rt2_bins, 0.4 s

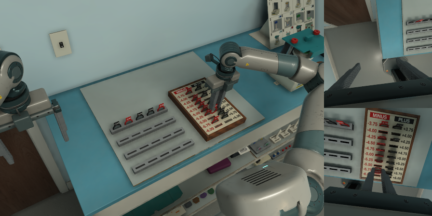R 520 -345 120, 0 0 -100, -1 -100 0, 23. L 501 318 328, 0 0 -100, 0 -100 0, 128. Base. Camera 21 271 917, 55 -38 -74, -52 -85 5

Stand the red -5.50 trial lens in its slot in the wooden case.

0 128 128 105 128 128 128 255 128 128 128 128 128 128 0 128 128 128
